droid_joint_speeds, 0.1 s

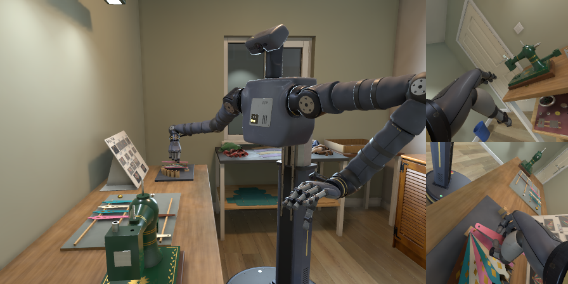R joints -35 57 50 56 94 -102 -118, 174 -673 68, -2 -1 -100, 42 91 -1, 7, tips 17 29 107, 18 60 108, 7 44 71, -10 40 63, -22 40 57. L joints -13 98 -66 132 -77 -77 145, 337 379 152, 72 0 -70, -70 0 -72, 96, tips 15 12 123, 21 -106 124, 4 -106 125, -13 -107 122, -28 -104 102. Torso joints 710. Base. Camera 900 829 459, -54 -83 -16, -83 55 -1

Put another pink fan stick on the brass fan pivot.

[0.07, 0.04, -0.13, -0.10, -0.02, -0.01, 0.00, 0.95, 0.000, 0.000, 0.000, 0.000, 0.000, 0.000, 0.000, 0.000, 0.000, 0.000, 0.000, 0.000, 0.000, 0.000, 0.000, 0.00, 0.00, -0.01, 0.00, -0.01, -0.01, 0.01, 0.00, 0.000, 0.000, 0.000, 0.000, 0.000, 0.000, 0.000, 0.000, 0.000, 0.000, 0.000, 0.000, 0.000, 0.000, 0.000, 0.000, 0.000, 0.000, 0.00]
